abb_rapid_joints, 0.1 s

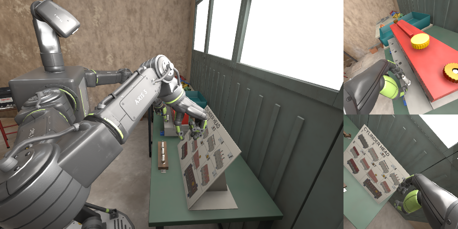R joints 103 81 -77 125 81 -84 44, 412 -326 1137, -1 0 -100, 100 1 -1, 25, tips 15 27 124, 24 67 126, 6 67 125, -10 40 66, -21 39 60. L joints 83 40 -100 103 48 -98 147, 524 239 922, 26 -8 -96, -26 -97 1, 28, tips 15 -26 124, 24 -70 125, 7 -69 126, -10 -40 66, -21 -39 60. Torso joints 450. Base. Camera 204 -732 1403, 32 86 -40, 94 -34 3
T_ROB_R: MoveAbsJ [103.1,80.7,-76.9,124.9,81.0,-83.6,43.9], vmax, fine, tool0;
T_ROB_R: g_MoveTo 24.7;
T_ROB_R: Set_thumb [14.7,27.0,124.2];
T_ROB_R: Set_index [24.1,66.8,125.6];
T_ROB_R: Set_middle [6.1,66.6,125.4];
T_ROB_R: Set_ring [-9.9,39.9,65.9];
T_ROB_R: Set_little [-21.2,38.8,59.6];
T_ROB_L: MoveAbsJ [83.3,39.8,-100.0,103.5,48.0,-98.3,146.9], vmax, fine, tool0;
T_ROB_L: g_MoveTo 28.1;
T_ROB_L: Set_thumb [15.2,-26.3,124.0];
T_ROB_L: Set_index [23.9,-69.5,125.3];
T_ROB_L: Set_middle [6.5,-69.3,125.7];
T_ROB_L: Set_ring [-9.8,-40.0,66.3];
T_ROB_L: Set_little [-21.4,-39.3,59.7];
Set_torso [450.0];
Set_base [0.0,0.0,0.0];

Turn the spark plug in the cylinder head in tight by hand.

T_ROB_R: MoveAbsJ [103.2,80.6,-76.8,124.9,81.1,-83.8,43.9], vmax, fine, tool0;
T_ROB_R: g_MoveTo 24.9;
T_ROB_R: Set_thumb [14.6,27.1,124.2];
T_ROB_R: Set_index [24.2,67.1,125.6];
T_ROB_R: Set_middle [6.1,67.1,125.5];
T_ROB_R: Set_ring [-10.0,39.9,65.7];
T_ROB_R: Set_little [-20.9,38.8,59.6];
T_ROB_L: MoveAbsJ [84.3,39.2,-100.9,100.4,48.7,-96.3,145.2], vmax, fine, tool0;
T_ROB_L: g_MoveTo 29.4;
T_ROB_L: Set_thumb [15.1,-25.5,124.1];
T_ROB_L: Set_index [23.8,-70.4,125.3];
T_ROB_L: Set_middle [6.0,-69.8,125.3];
T_ROB_L: Set_ring [-9.9,-40.1,65.5];
T_ROB_L: Set_little [-20.9,-39.3,59.2];
Set_torso [448.6];
Set_base [-0.2,-0.2,0.0];
